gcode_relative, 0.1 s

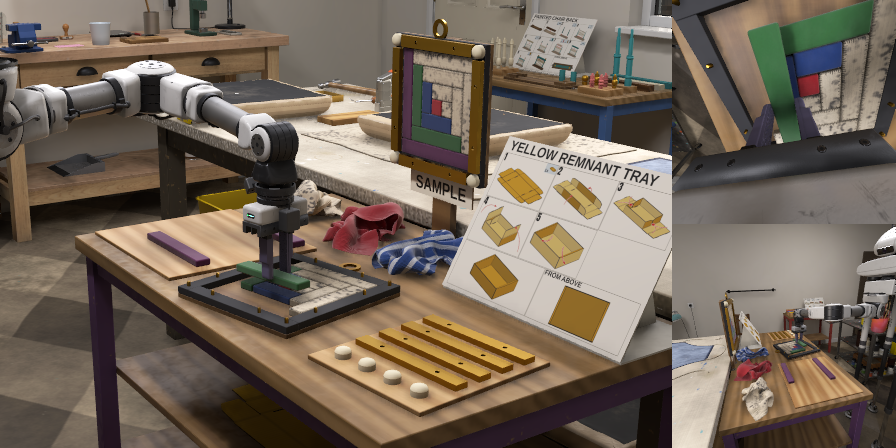R 647 -261 64, 0 0 -100, 98 20 0, 31. Base. Camera -234 -1726 642, 54 79 -28, 83 -57 0

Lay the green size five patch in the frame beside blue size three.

G91 G1 X-8.1 Y-1.3 Z-2.6 A0.0 B0.0 C0.0 S0.0
